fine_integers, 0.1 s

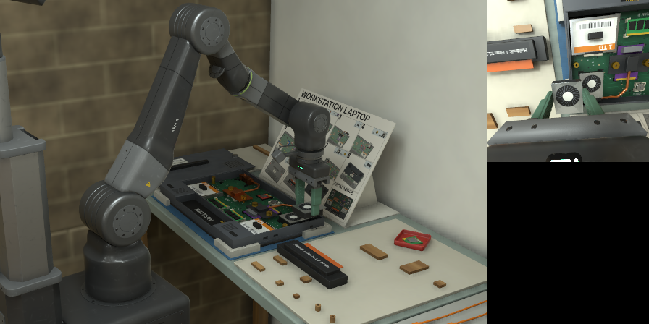R 561 -64 86, 0 0 -100, 12 99 -1, 55. Base. Camera -621 -1327 827, 58 74 -34, 79 -61 1
56104,-6412,8613,-1967,-31350,79,5492,0,0,0

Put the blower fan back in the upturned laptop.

56774,-1087,8692,-1958,-31347,-6,4496,10,4,1
